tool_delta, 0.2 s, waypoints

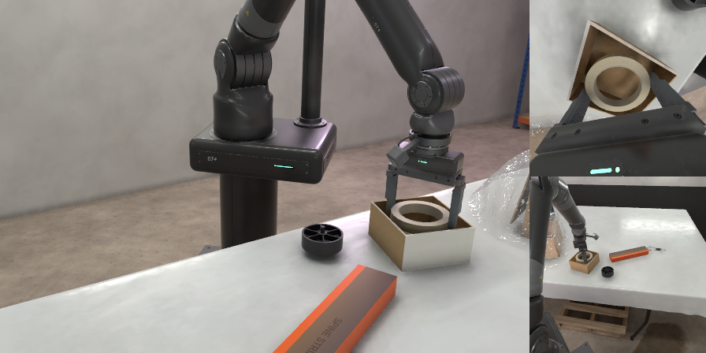R 283 453 936, 0 100 0, -84 0 55, 102. Camera 523, 0 38 93, 100 -1 0

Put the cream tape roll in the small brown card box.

R499500530500500500494
